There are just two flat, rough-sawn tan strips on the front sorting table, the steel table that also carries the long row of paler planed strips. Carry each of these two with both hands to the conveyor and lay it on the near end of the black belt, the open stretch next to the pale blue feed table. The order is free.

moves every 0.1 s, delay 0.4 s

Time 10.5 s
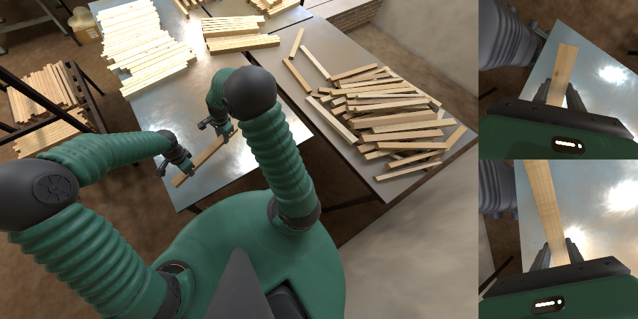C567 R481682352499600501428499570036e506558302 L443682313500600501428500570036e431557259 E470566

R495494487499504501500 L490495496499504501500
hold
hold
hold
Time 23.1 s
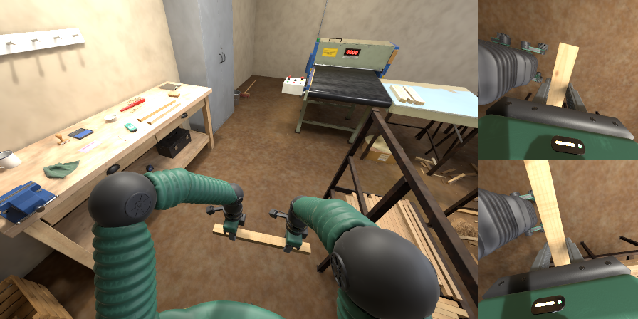C542 R549682321501600500521500598035e541559261 L495682332500600500521500598036e453562287 E512542

B573505491
B574505491
B574505492
B574504492
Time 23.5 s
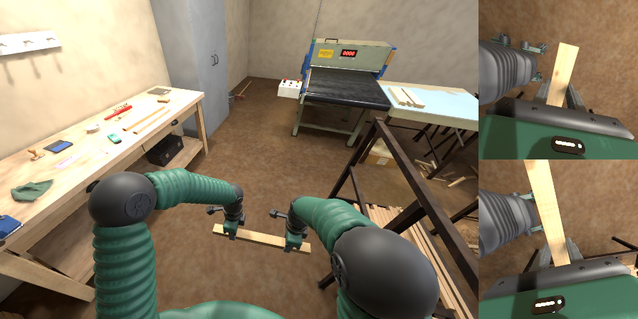C542 R548682321500600500521500598035e541559261 L495682332500600500521500598036e453561287 E512542

B574504491
B574505491
B573505492
B572505492
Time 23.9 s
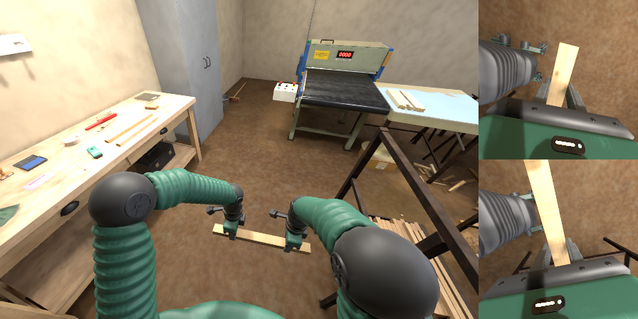C542 R548682321500600500521500598035e541559261 L495682332500600500521500598036e453561286 E512542

B571505492
B571505492
B570504492
B568504492
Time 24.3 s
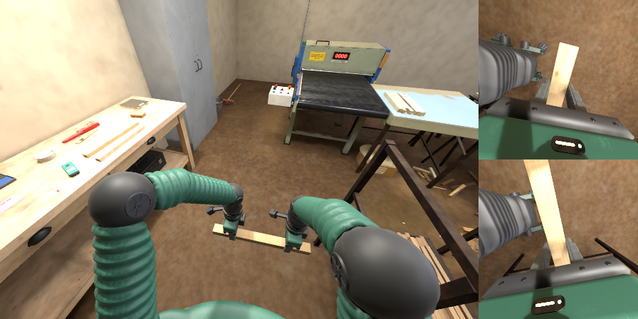C542 R548682321500600500521500598035e540559261 L495682332500600500521500598036e453561286 E512542

B567505492
B566505492
B564504492
B562504493
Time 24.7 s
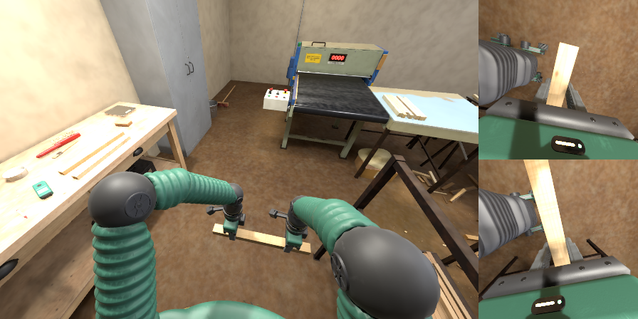C542 R549682321501600500521500598035e541559261 L495682332500600500521500598036e453561286 E512542

B560504493
B558504493
B556504494
B554504494
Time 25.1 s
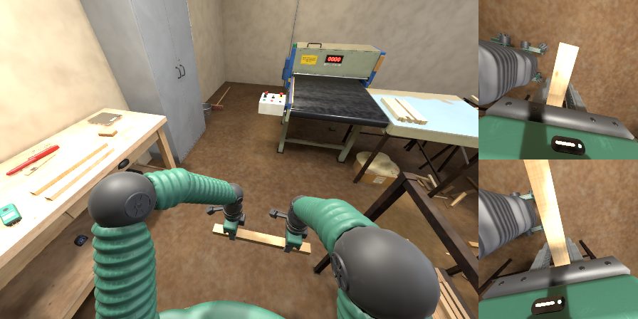C542 R548682321501600500521500598035e541559264 L495682332500600500521500598036e454561290 E512542

B551503494
B548503494
B546503495
B544503495
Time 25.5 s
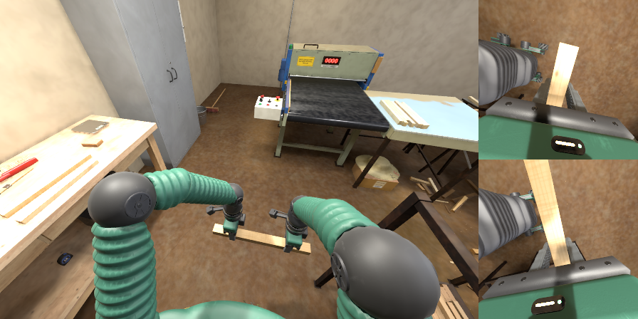C542 R548682321500600500521500598035e541559262 L495682332500600500521500598036e453561287 E512542

B541503495
B538503496
B534502496
B531502496
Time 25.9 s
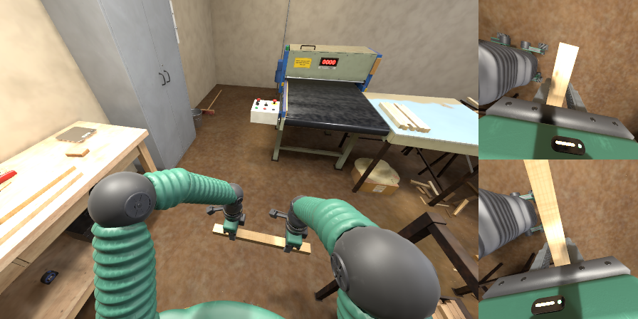C542 R548682321500600500521500598035e541559262 L495682332500600500521500598036e453561288 E512542

B529502497
B526502497
B522502497
B518501498
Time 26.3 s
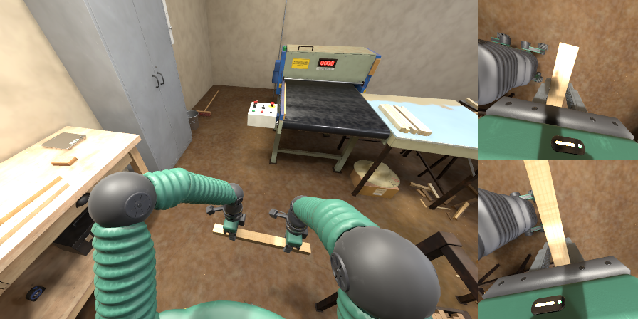C542 R548682320501600500521500598035e541559262 L495682332500600500521500598036e453561288 E512542

B515501499
B512501499
B509501499
B506500499
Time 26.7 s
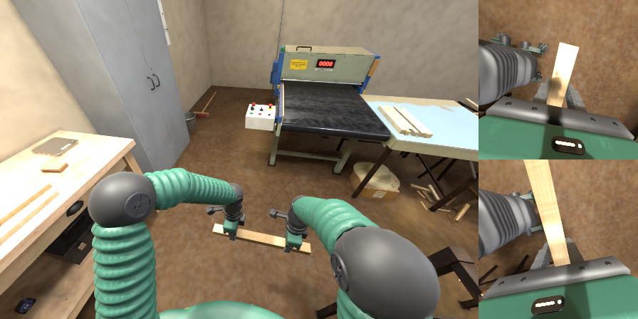C542 R548682320500600500521500598035e541559263 L495682332500600500521500598036e453561289 E512542

hold
hold
hold
B501500500
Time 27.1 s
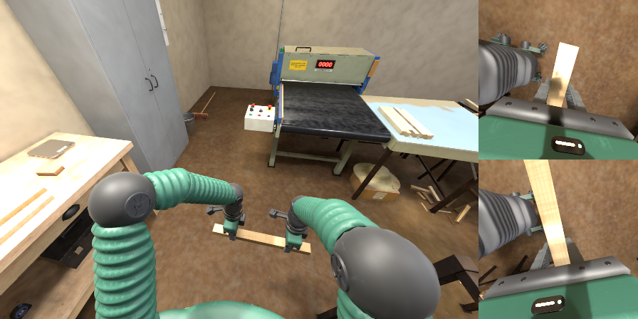C542 R548682320500600500521500598035e541559264 L495682332500600500521500598036e453561290 E512542

B505500499
B511500497
B516499496
B522499495
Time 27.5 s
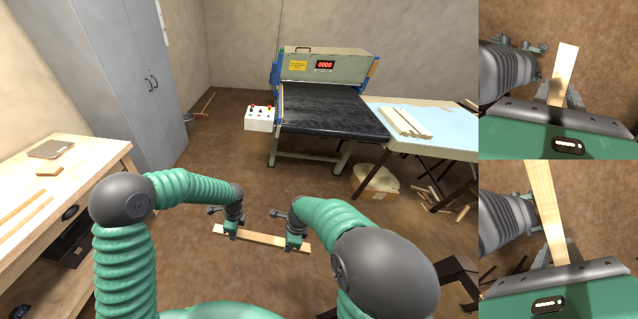C542 R548682321500600500521500598035e541559265 L495682332500600500521500598036e453561291 E512542

B528498494
B532498492
B537498491
B542498490
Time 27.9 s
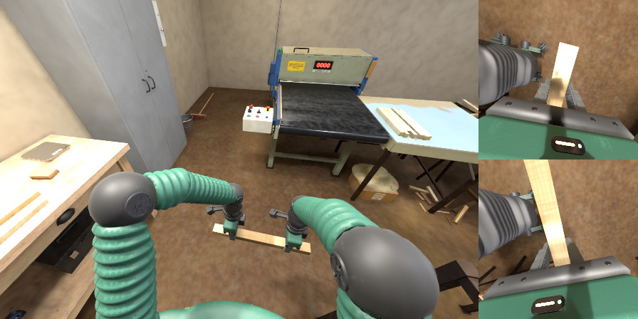C542 R549682321501600500521500598035e541559264 L495682333500600500521500598036e453562290 E512542

B547498489
B551498488
B554497487
B558496487
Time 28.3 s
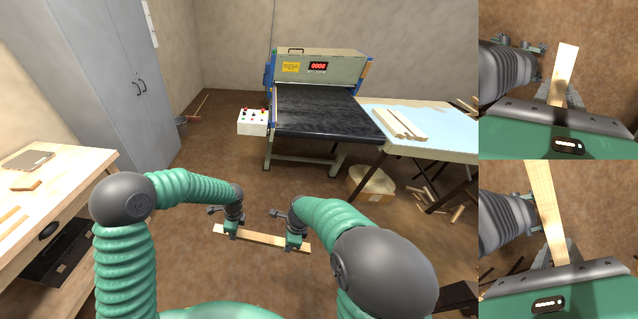C542 R549682321500600500521500598035e541559263 L495682333500600500521500598036e453562289 E512542

B561496486
B564497485
B566497484
B568496484
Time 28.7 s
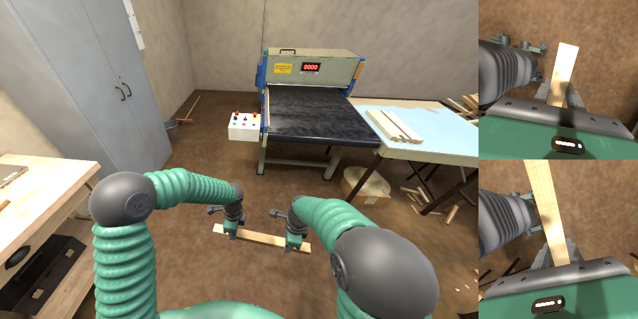C542 R549682321501600500521500598035e541559262 L495682332500600500521500598036e453562288 E512542

B570496484
B571496483
B571495483
B571495483
